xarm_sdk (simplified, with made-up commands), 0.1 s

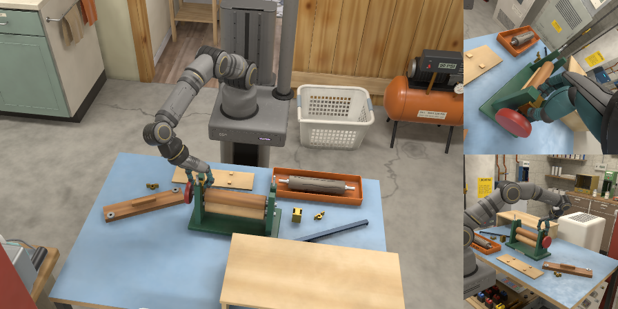R 541 -50 1017, 0 -1 -100, 3 100 -1, 24, tips 13 20 104, 20 57 105, 6 57 105. Base. Camera 1471 199 2024, -72 -12 -68, -16 99 0
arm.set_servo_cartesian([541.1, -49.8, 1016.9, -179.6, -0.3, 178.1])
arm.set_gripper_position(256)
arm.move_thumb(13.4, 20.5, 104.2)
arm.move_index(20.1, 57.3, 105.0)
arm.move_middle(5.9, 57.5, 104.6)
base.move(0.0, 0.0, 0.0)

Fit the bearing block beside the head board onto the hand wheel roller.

arm.set_servo_cartesian([540.9, -49.7, 1017.1, -179.5, -0.3, 178.1])
arm.set_gripper_position(98)
arm.move_thumb(14.7, 33.7, 101.1)
arm.move_index(19.1, 49.8, 103.1)
arm.move_middle(5.5, 51.3, 102.6)
base.move(-0.1, 0.0, 0.0)
